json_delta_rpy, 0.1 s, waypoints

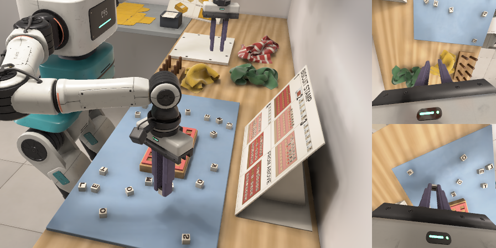R 464 -459 95, 1 -1 -100, -86 51 -1, 17. L 502 226 202, 0 0 -100, -97 -23 0, 27. Base. Camera 601 -1035 664, -13 83 -55, 98 19 5

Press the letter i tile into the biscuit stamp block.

{"right": {"position": {"x": -25.6, "y": 68.2, "z": 0.0}, "rotation": {"roll": 0.6, "pitch": 0.1, "yaw": 10.1}, "grip": 0.00}, "left": {"position": {"x": -0.2, "y": 0.0, "z": 0.2}, "rotation": {"roll": 0.0, "pitch": -0.1, "yaw": -0.6}}, "base": {"forward": 0.6, "left": -0.1, "turn_left": 0.0}}
